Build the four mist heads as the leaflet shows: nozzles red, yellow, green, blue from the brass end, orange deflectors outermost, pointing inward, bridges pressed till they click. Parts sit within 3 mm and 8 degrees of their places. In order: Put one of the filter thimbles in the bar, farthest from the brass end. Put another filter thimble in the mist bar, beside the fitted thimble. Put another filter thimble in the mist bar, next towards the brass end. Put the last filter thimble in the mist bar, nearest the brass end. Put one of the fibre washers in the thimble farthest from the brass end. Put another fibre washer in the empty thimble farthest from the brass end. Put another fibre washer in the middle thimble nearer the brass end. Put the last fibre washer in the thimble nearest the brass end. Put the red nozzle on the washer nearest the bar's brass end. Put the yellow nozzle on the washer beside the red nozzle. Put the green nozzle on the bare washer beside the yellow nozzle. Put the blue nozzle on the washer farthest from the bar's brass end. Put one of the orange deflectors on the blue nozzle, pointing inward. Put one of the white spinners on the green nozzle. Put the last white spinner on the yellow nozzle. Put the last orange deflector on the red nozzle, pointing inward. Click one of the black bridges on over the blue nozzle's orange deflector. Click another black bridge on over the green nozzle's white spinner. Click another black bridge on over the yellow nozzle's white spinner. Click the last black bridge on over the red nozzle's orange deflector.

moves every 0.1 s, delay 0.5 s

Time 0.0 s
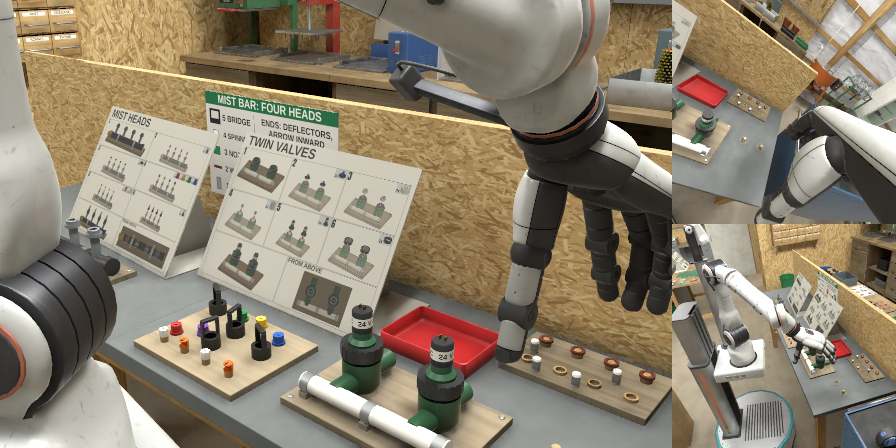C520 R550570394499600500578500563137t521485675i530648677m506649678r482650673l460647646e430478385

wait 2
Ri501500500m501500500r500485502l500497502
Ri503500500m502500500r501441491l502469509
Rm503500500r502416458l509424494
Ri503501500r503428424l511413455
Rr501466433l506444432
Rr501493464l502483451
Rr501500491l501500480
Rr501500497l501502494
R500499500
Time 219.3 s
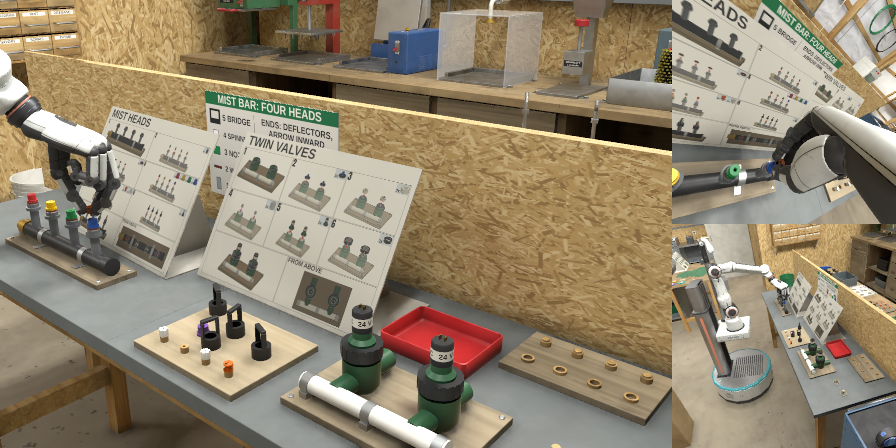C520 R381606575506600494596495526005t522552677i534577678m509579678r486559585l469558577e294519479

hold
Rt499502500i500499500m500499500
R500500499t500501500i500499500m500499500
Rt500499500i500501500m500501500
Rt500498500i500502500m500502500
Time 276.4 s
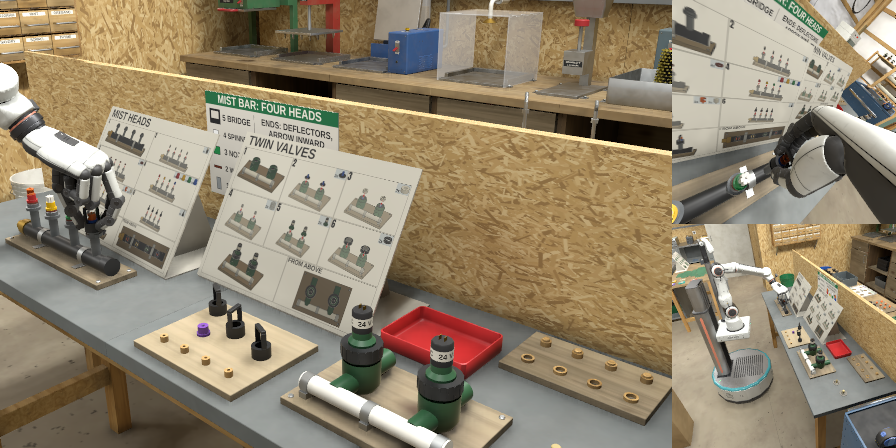C520 R380614574501600501600499499021t522547676i534588678m509589678r485561579l469559572e297519484

Rt503530489
R500512499
hold
R500511499
R500508499
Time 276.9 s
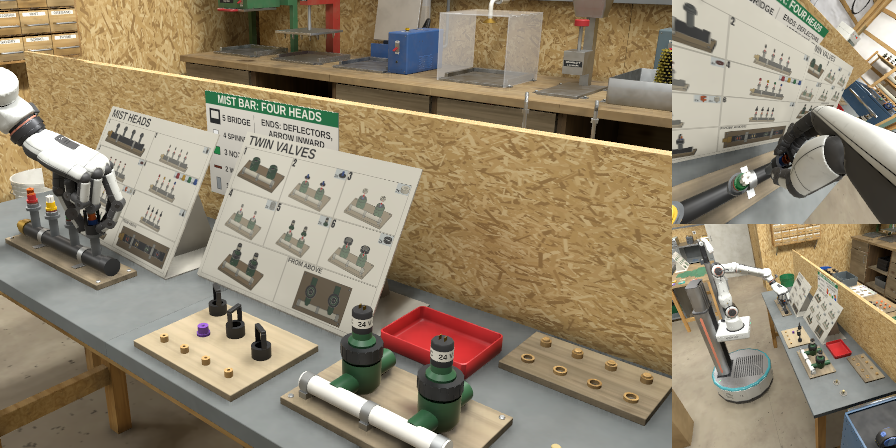C520 R380615575502600502600498499020t521547676i534588678m509589677r485561579l469559572e297519484

R500504499
R500501499
R500498499
R500496499
R500496499
R500496499
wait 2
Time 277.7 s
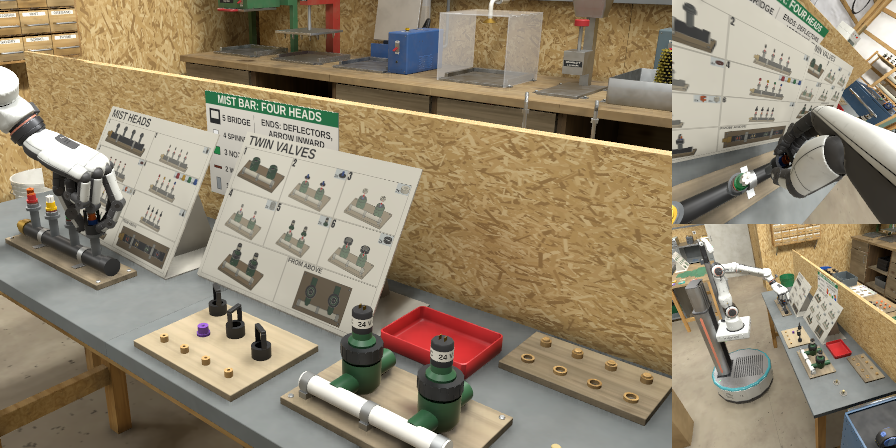C520 R380615575501600501600499499020t522547676i534588678m509589677r485561579l469559572e297519484

Rt501515496i499493498m499493498
Rt500501500i500499500m500499500
Rt500499500i500501500m500501500
Rt500499500i500502500m500502500
Rt500499499i500502499m500502499
Rt500498499i500503499m500503499
Rt500494500i499505500m500504500r500498505l501498505
Rl500498504
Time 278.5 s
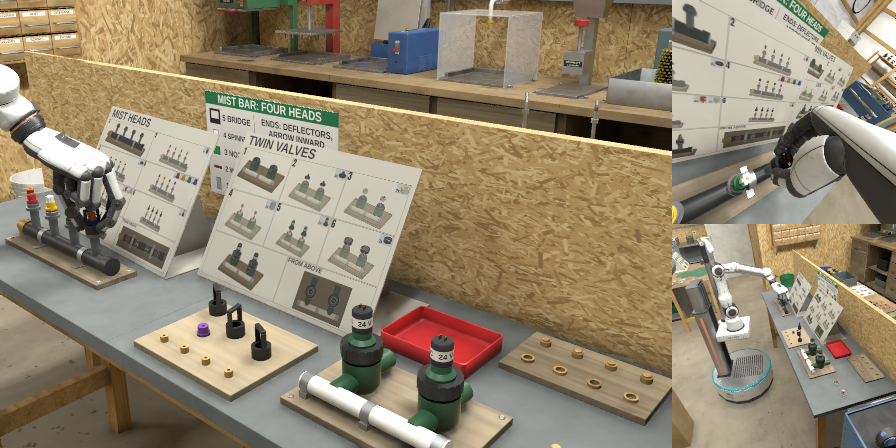C520 R380614574501600501600499499024t522545677i534589678m509590678r485561579l469559572e297519484

Ri500502501m500501501r500497510l501497508
Rl501499504
Rr500500505
Rr500500503l501500502
Rr500500503l500500502
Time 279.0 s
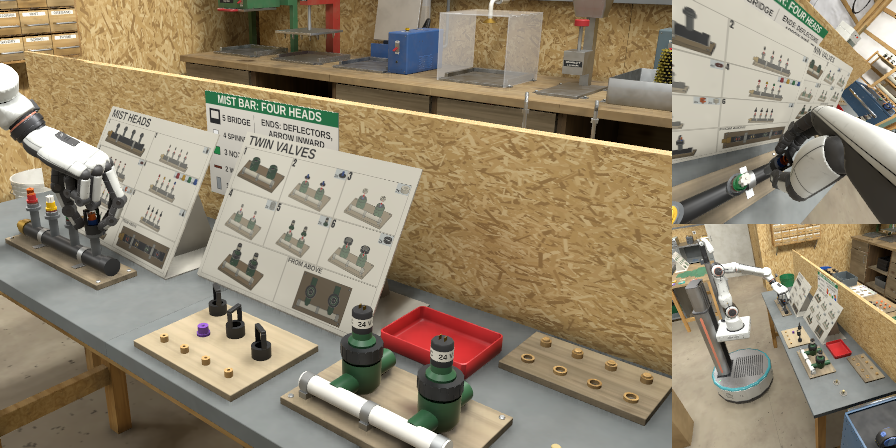C520 R380614574501600501600499499034t521540676i533595678m509595678r485559583l469557575e297519484

Rr500500503l500500502
Rr500500503l500500503
R500495499
R500487499r500499501l501500502
R501476497l501500501
R504466494
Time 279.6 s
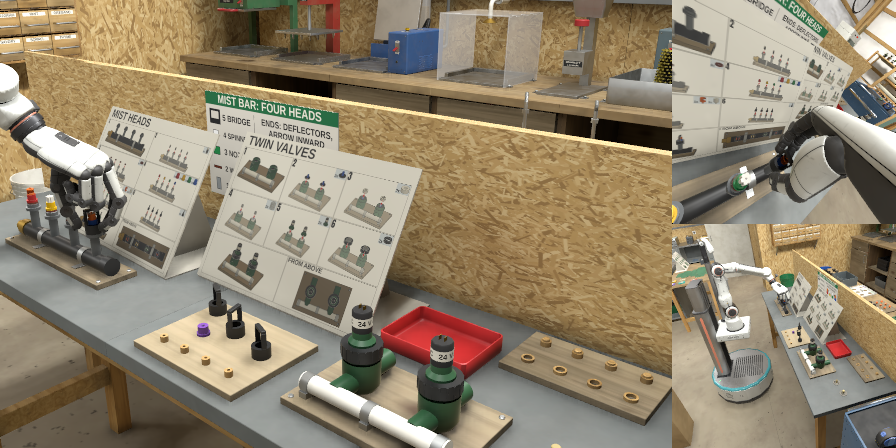C520 R380614574501600501600499499036t521538677i534595678m509595678r486558592l469556581e297519484

R512467484500498500500t500501500i500499500
R522482471500493500500
R529495465500488500500
R529501467500484500500
R528502470500483500500
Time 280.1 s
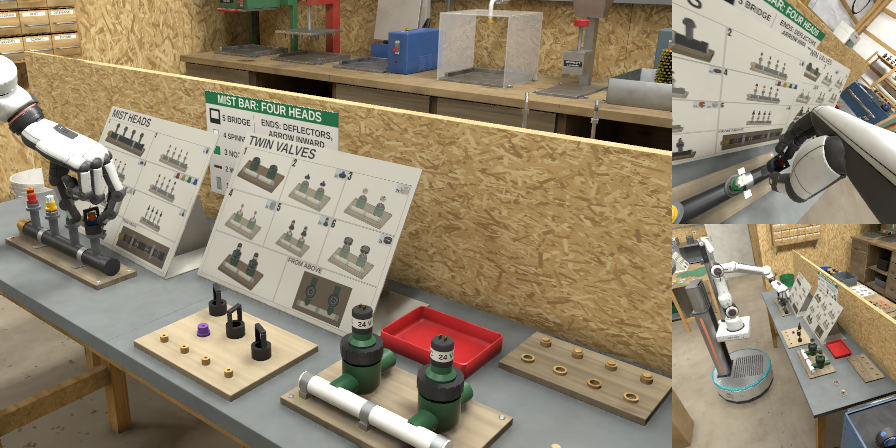C520 R381607574501600501600499499036t521538677i534595678m509595678r486557594l470556584e295519481

R529503472500483499500
R530503474500483498500
R529504476500484498500
R529504477500485499500
R529505479500485499500
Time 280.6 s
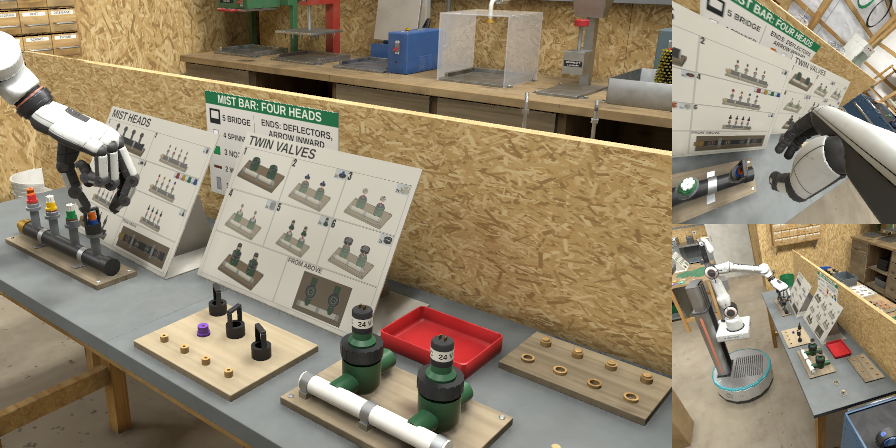C520 R393600559499600501598501519034t521539677i534594678m509595678r486557594l470556584e287520477

R530506479500485499500
R532507479500484499500
R534508480500483499500
R534509481500483499500
R534510482500483500500
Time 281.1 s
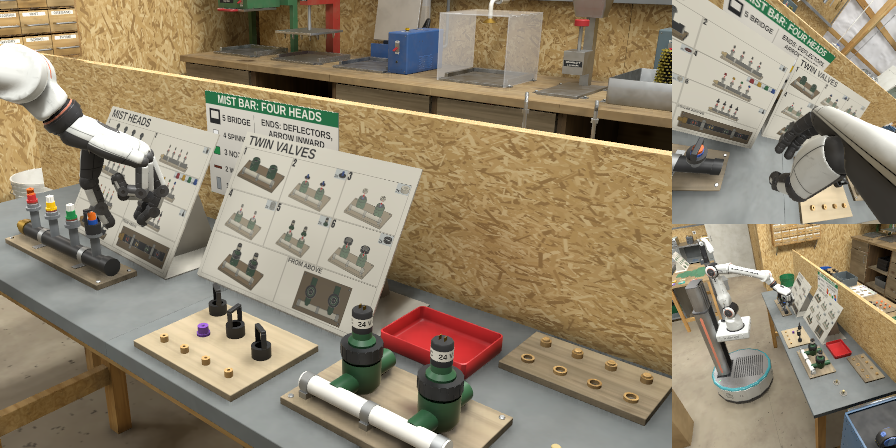C520 R408602546499600501587501549034t521539677i534594678m509595678r486557594l470556584e291519483

R534511484500482500500
R535513485500483500500
R535516487500486500500
R534519489500489499500
R526519492500493499500
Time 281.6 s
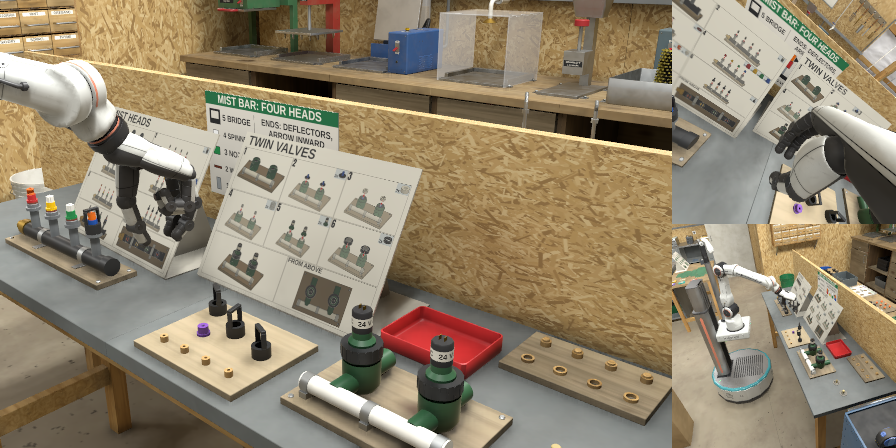C520 R426607535499600501568500574034t521539677i534594678m509595678r486557594l470556584e312520489

R517516495
R508511497
R502506499
R499503500
hold
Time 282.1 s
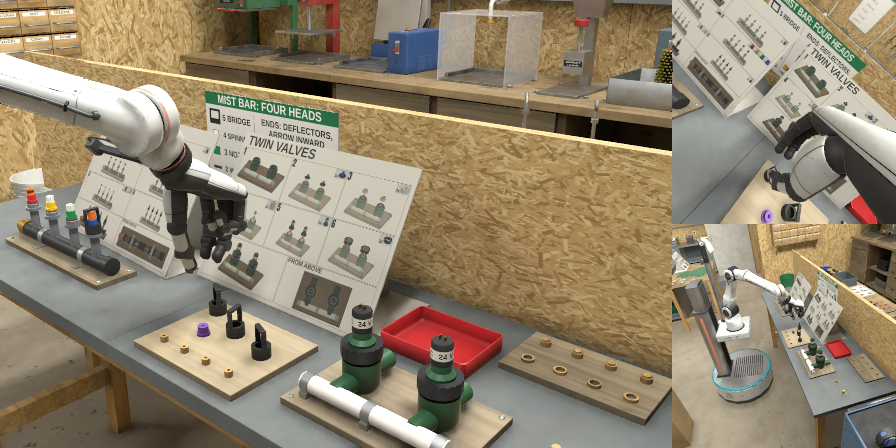C520 R445615528499600500545501589034t521539677i534594678m509595678r486557594l470556584e337528489

hold
hold
hold
hold
R498498500
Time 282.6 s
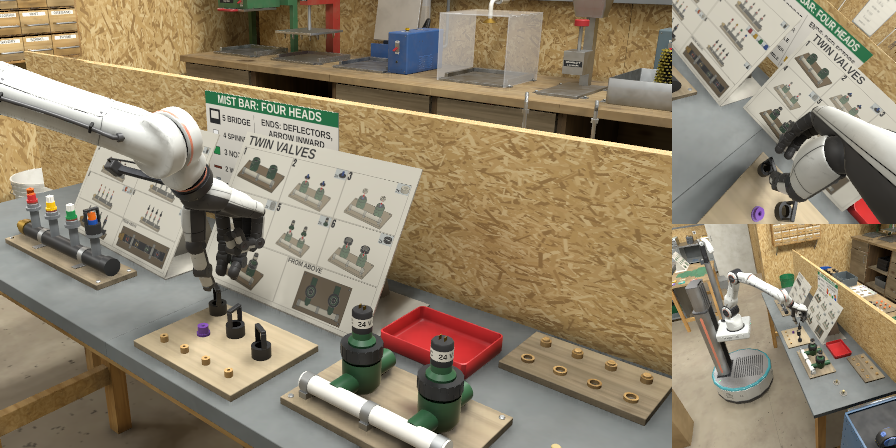C520 R449620527499600500544500590034t521539677i534594678m509595678r486557594l470556584e340529489

hold
hold
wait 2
R499499500
hold
hold
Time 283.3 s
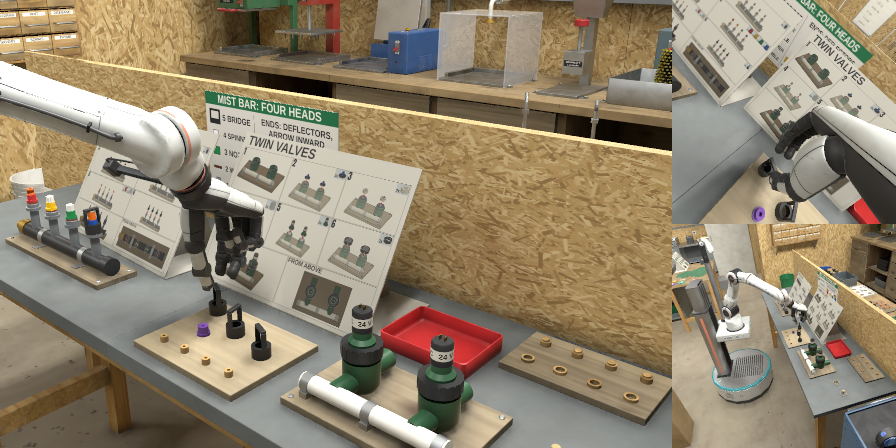C520 R448620527499600500544500590034t521539677i534594678m509595678r486557594l470556584e339529489

R497511501
R495523502
R495528502
R498523500
R499517499
R499510499
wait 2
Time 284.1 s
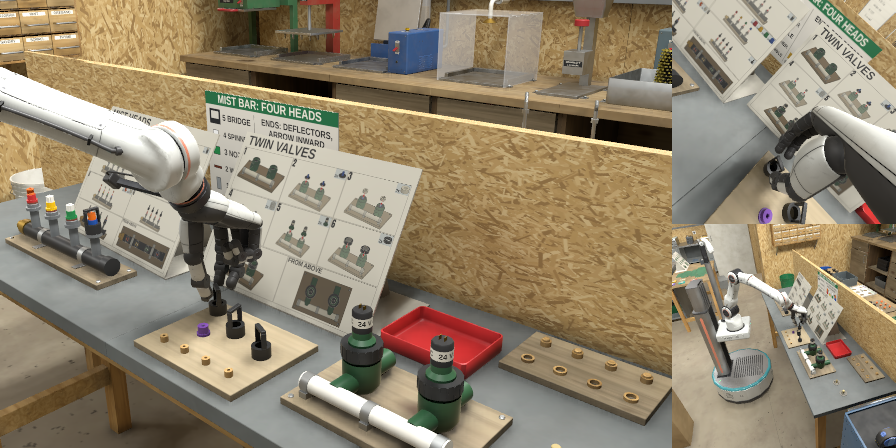C520 R447628528499600500544500590034t521539677i534594678m509595678r486557594l470556584e341529489

hold
R499499500t500505500i500494500m500494500
hold
Rt500505500i500494500m500494500
Rt500504500i500494500m500494500
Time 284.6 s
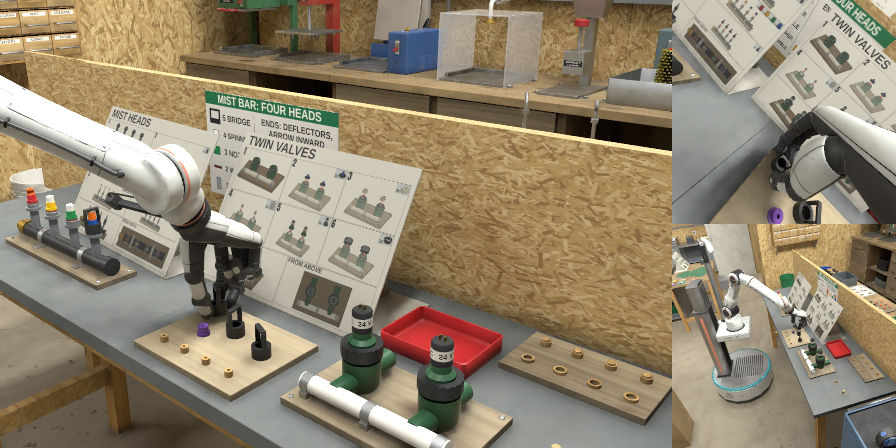C520 R447634528499600500544500590034t521539677i534594678m509595678r486557594l470556584e342530489

Rt500499500i500493500m500499500
Rt500506498i499496499m500496498
Rt501519495i498493497m499492496r500501496l500500497
Rt502526492i498492496m499490495r500500496l501500496
Rt502523493i498491496r500500496l501501496
Rt502523493i498489496m500489496r500500496l501501496
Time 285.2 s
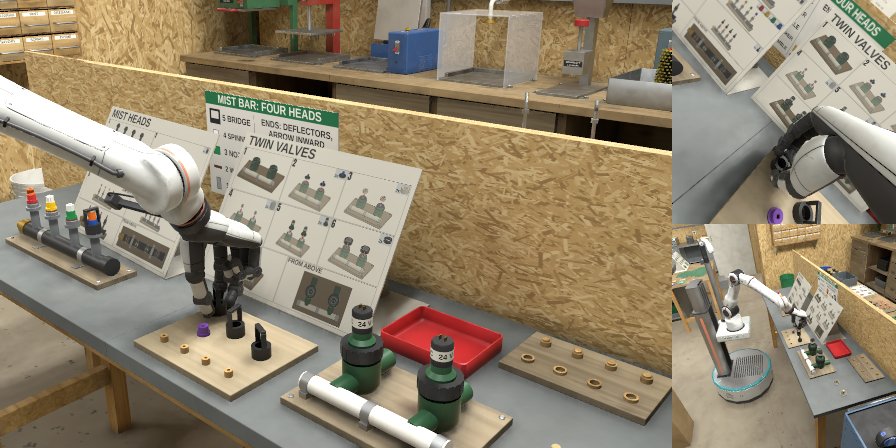C520 R447634528499600500544500590024t522543677i534587679m509588679r486557594l470556584e342530489

Rt502521494r500500496
Rr500501496l501501497
Rt502522493r500501496l500501497
R499497500
R499492500r500501496l500501497
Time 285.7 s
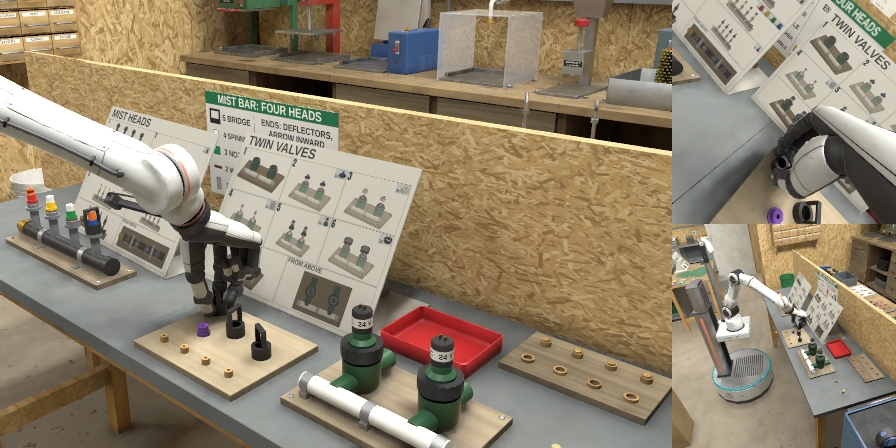C520 R447634528499600500544500590021t522545676i534586678m508588678r486557590l470556580e342530489

R498484503
R495475508500501500500r500501497l500501497
R488470516500504500500
R480468526500508500500t502523493i498488497m500488495r499502498
R474470533500512500500t502526491i498486496m499486494
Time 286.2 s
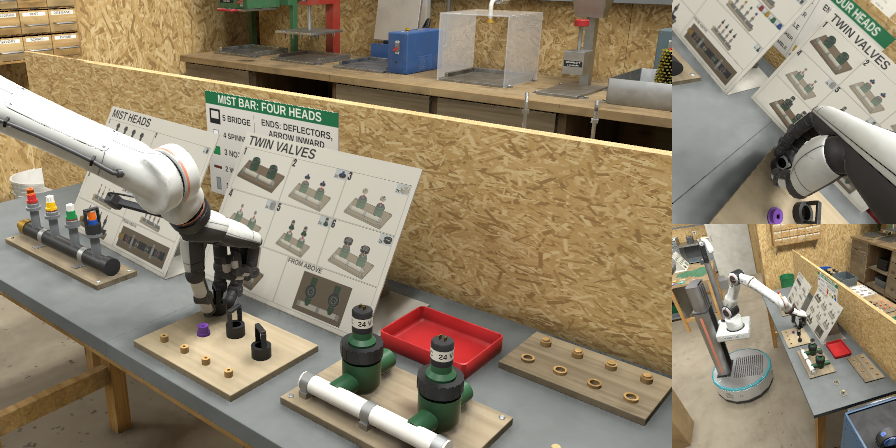C520 R447633528499600500544500590021t522545676i534586678m509588678r486558584l469558576e342530489

R470472535500515500500t502529490i497485495m499485494r499502499
R467476535500516500500t503531489i497484494m499484493
R466479534500517500500
R466481533500517500500
R466482531500515500500
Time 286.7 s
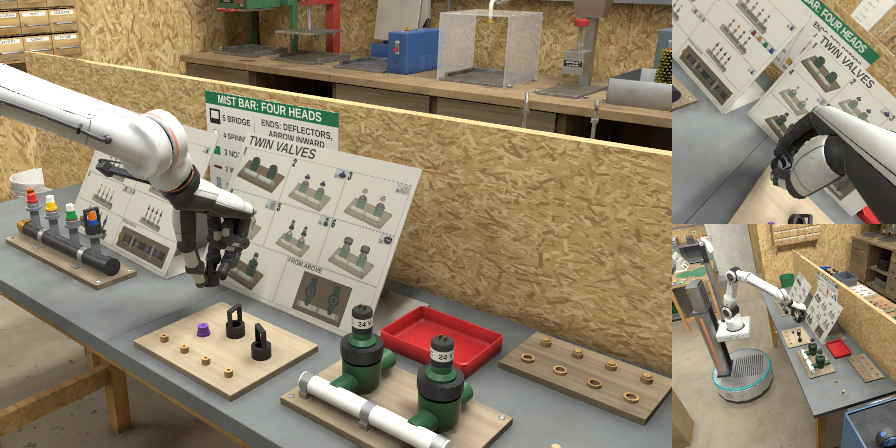C520 R441619537499600500552500586021t522545676i534586678m509588678r486559580l469559572e329524491

R466484528500514500500
R465486527501515500500
R464488526501515500500
R462488526500515501500
R459489526500516501500
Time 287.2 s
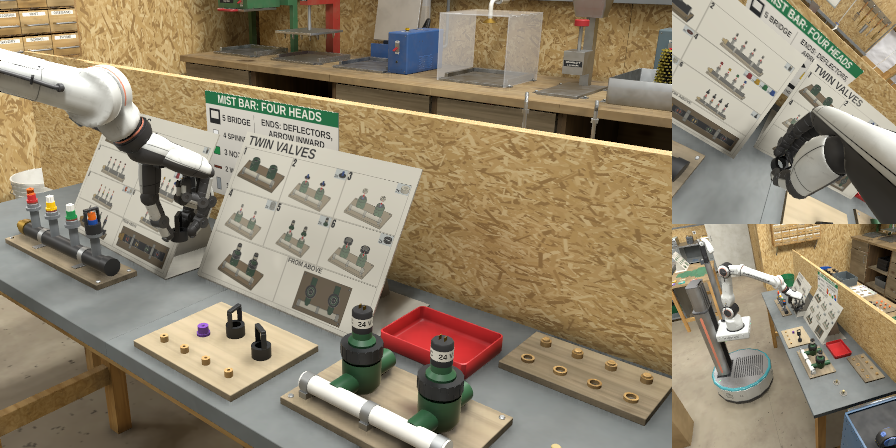C520 R424607556499600500576500565020t521545676i534585678m509587678r485561580l469559572e308519491

R457490525500517501500
R455491524500517501500
R454493522499516501500
R452495521499516502500
R454499518499513502500
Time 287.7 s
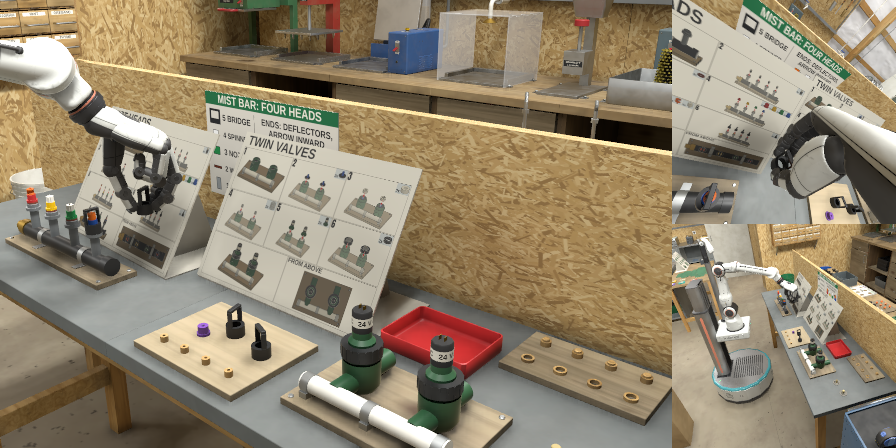C520 R404600571500600501591500541020t521545676i534585678m509587678r485561580l469559572e298519485

R456503515499509502500
R464507510499505503500
R476509505
R487510502
R495508500500500502500
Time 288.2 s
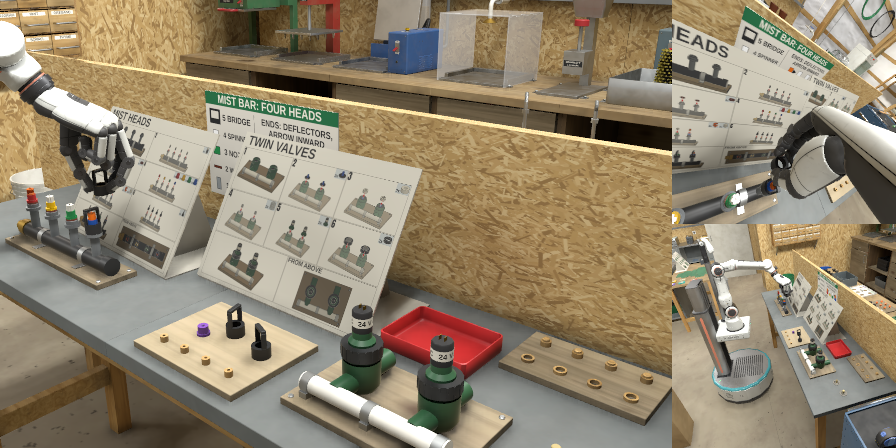C520 R380596583502600501599498511020t521545676i534585678m509587678r485561580l469559572e297519484

hold
R500501499
hold
hold
hold
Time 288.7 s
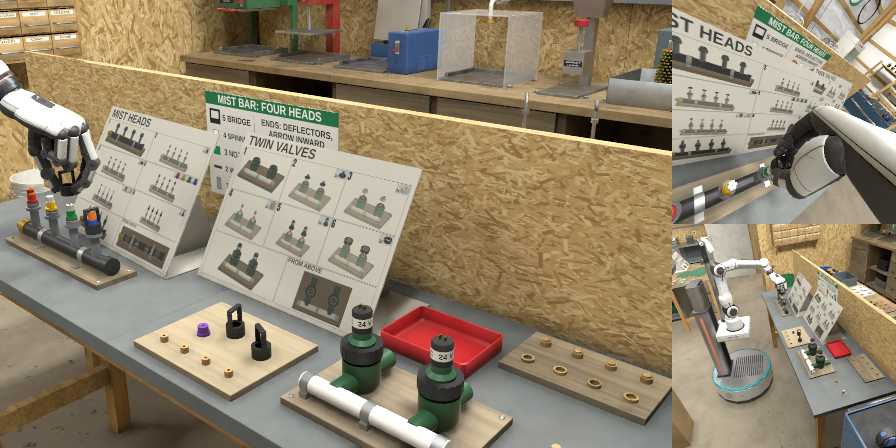C520 R366600588501600500600499504020t521545676i534585678m509587678r485561580l469559572e298519485

hold
hold
R501500498
hold
hold
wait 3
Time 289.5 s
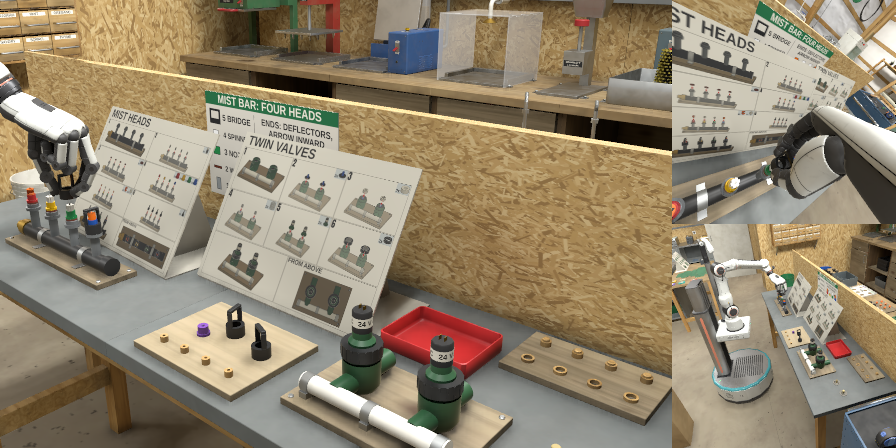C520 R366601588500600500600500504020t521545676i534585678m509587678r485561580l469559572e298519485

hold
R501505499
R501512499
R500515499500501500500
R500514499
R500513499500502500500
R500511499
R500508500
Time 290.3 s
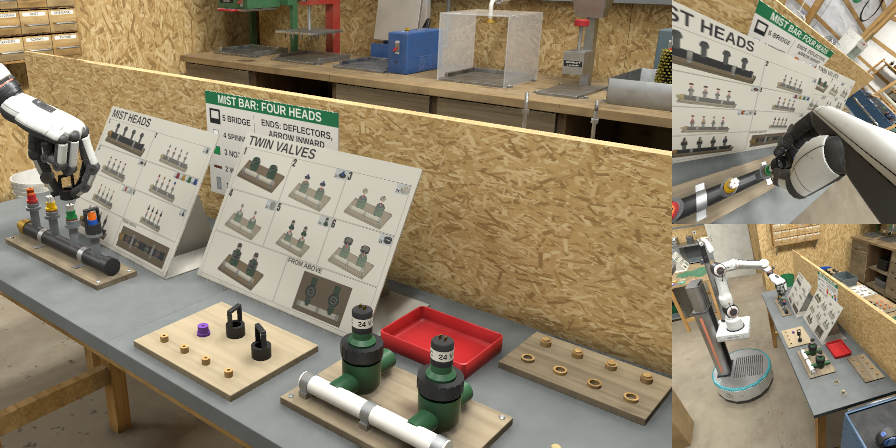C520 R366603588500600500600500504020t521545676i534585678m509587678r485561580l469559572e298519486

R500505499
R500504499
R500504499
R500504499
R500504500
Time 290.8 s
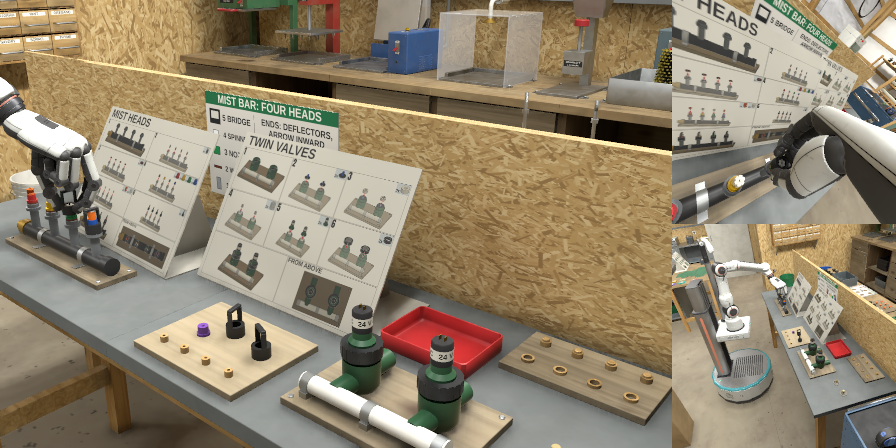C520 R366610588500600500600500502020t521545676i534585678m509587678r485561580l469559572e299519488

hold
hold
hold
R500504499
R500507499
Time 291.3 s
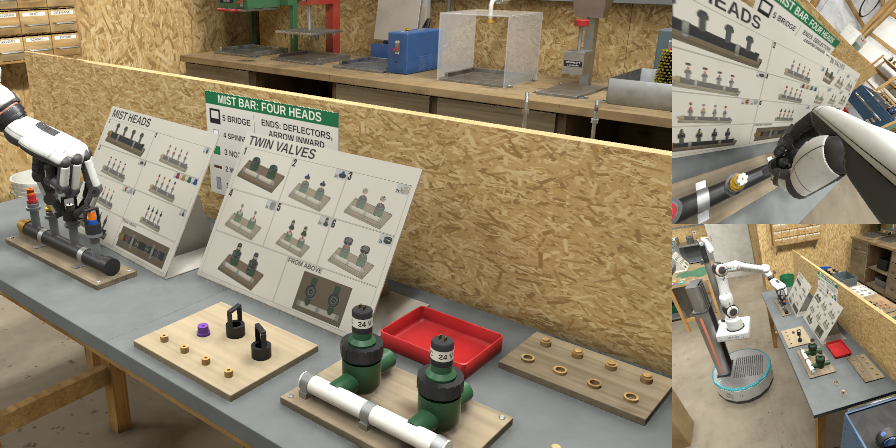C520 R366613588500600500600500502020t521545676i534585678m509587678r485561580l469559572e299519489

R501508499
R500509499
R500510499t502531489m500486494
R500511498
R500512499
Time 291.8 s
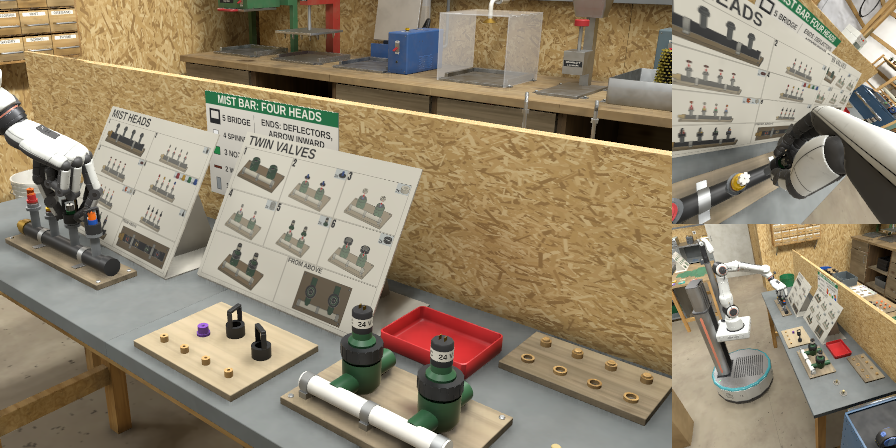C520 R366614588500600500600500502020t521545676i534585678m509587678r485561580l469559572e300519489

R500512499
hold
hold
R499508499
R499504499
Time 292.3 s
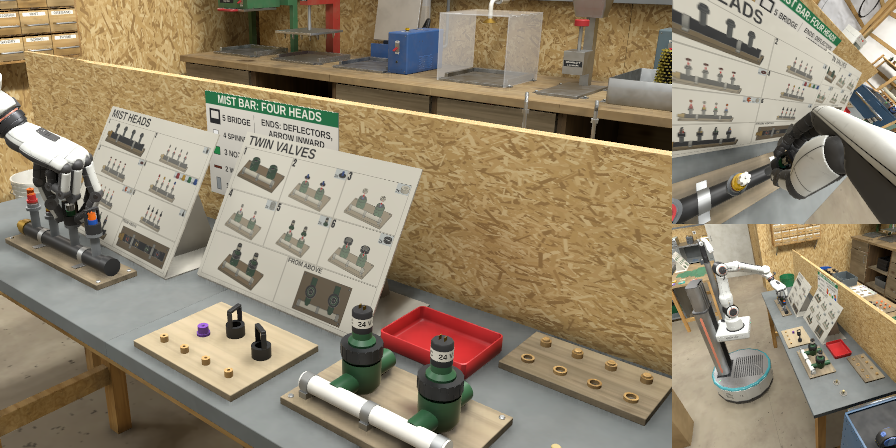C520 R366615588500600501600500502020t521545676i534585678m509586677r485561580l469559572e300519489

R500500499
R500497499
R500496499
R500496499
hold
hold
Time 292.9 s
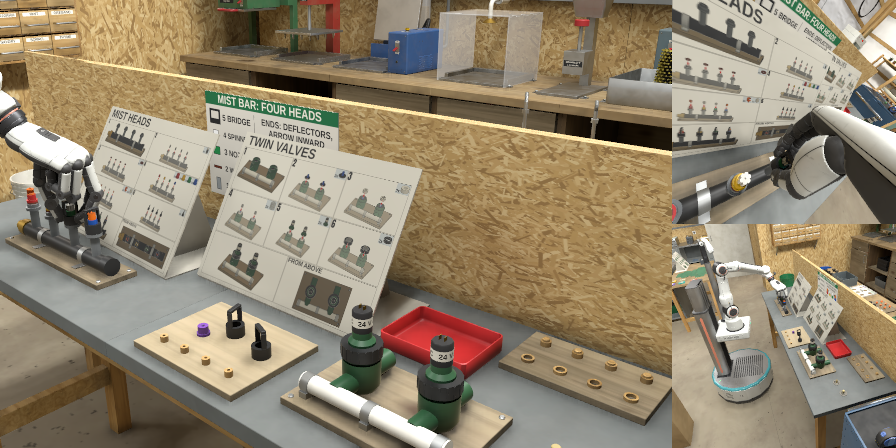C520 R366615588500600500600500502020t521544676i534585678m509587677r485561580l469559572e300519489

Rt502516496i499492498m499492497
Rt500501500i500499500m500499500
Rt500499500i500501500m500501500
Rt500499500i499502500m500502500
Rt500499499i500502499m500502499
Rt500498499i500502499m500502499
Rt500495500i500507500m500506500r500500504l501498504
Rm500505500r500498505l500498504
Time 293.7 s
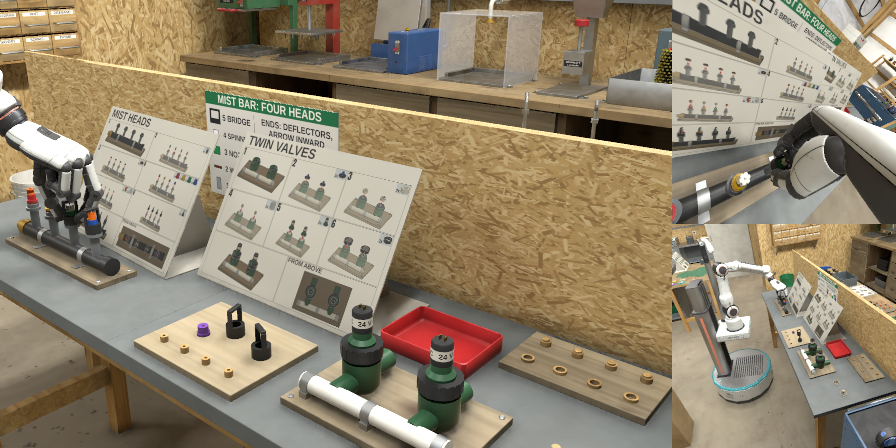C520 R366614588500600500600500502023t521543677i534586678m509588678r485561580l469559572e300519489

Rt500498500r500497510l501497508
Rl500499505
Rr500500505l501500505
Rr500500503l501500502
Rr500500503l501500502
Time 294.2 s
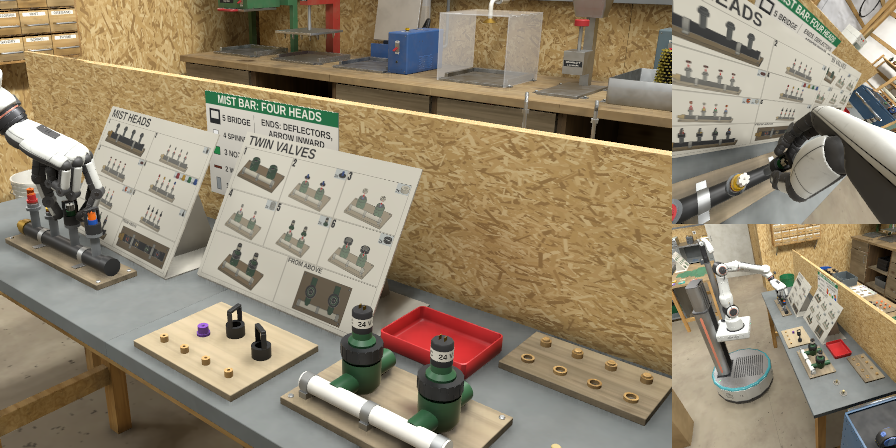C520 R366614588500600500600500502033t521539676i534592678m509593678r485560582l469558574e300519489

Rl500500502
Rr500499502l500500502
R500494499
R500486499l501499501
R502474498
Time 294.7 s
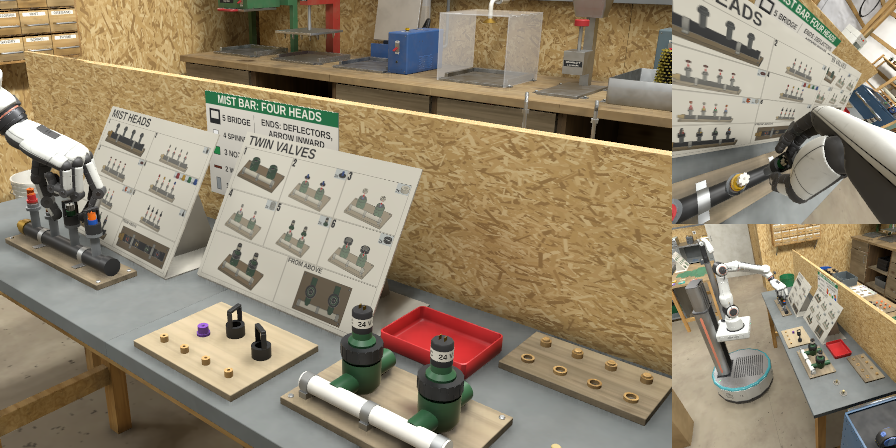C520 R366614588500600500600500502036t521538676i534594678m509595678r486558591l469556582e300519489

R505462495
R515463486500499500500t501501500i500499500
R529476474500497500500t501505499i499497499m500498499r500501498l500501498
R540489466500495500500t500501500i500499500m500499500r500501500l501500500
R543496463500492500500i500501500
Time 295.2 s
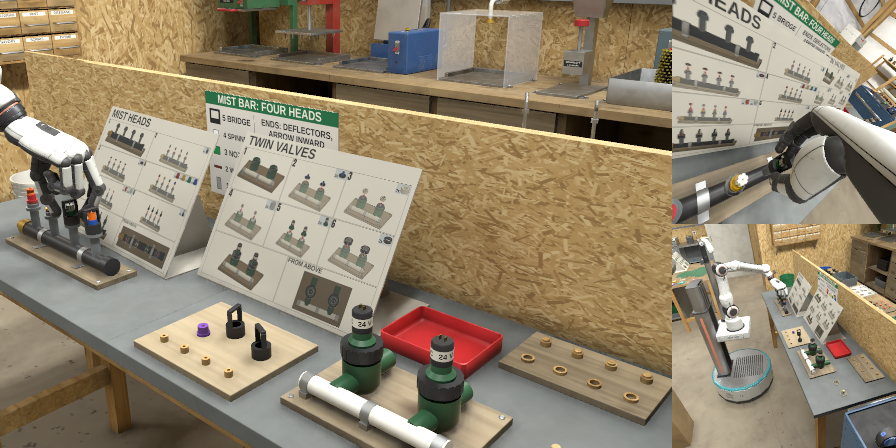C520 R366611588500600500600500502036t521538676i534594678m509595678r486557594l469556584e299519488

R542499463500490499500r500500501
R542501463500489499500i500501500l500500501
R542502464500489499500
R543504463500489498500
R542506463501489498500
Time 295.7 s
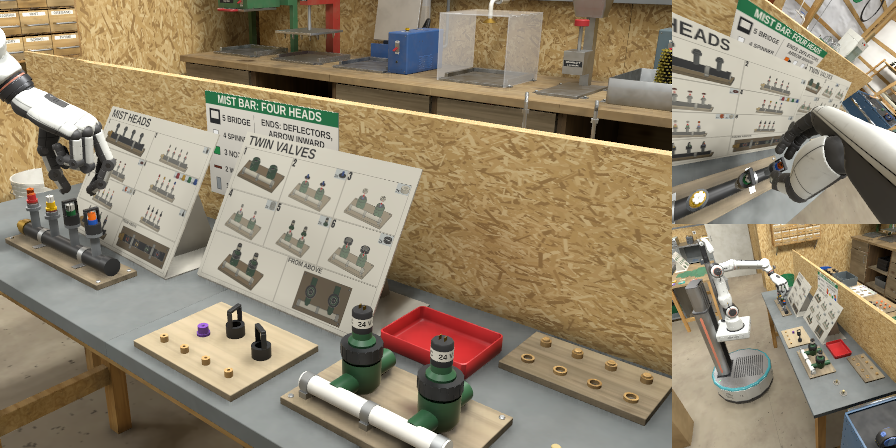C520 R379597576499600500600501508032t522541676i533593678m509594677r486557593l470556583e294519480

R542507463501490498500
R543507463500490498500
R543509463500489499500
R543510463500489499500
R542510463500490499500
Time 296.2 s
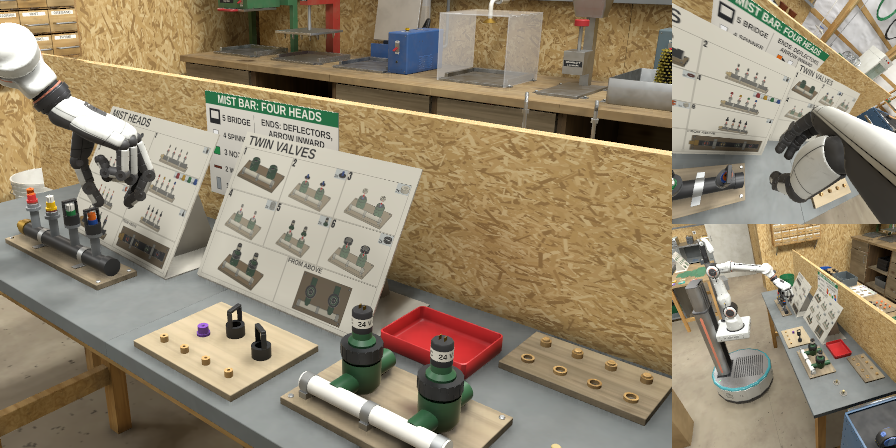C520 R402598557498600500596502530034t521539676i534594678m509594678r486557594l470555585e291519481

R541511464500490498500
R540512465500490498500
R540514465500490499500
R540515465500490500500
R538517467500491499500
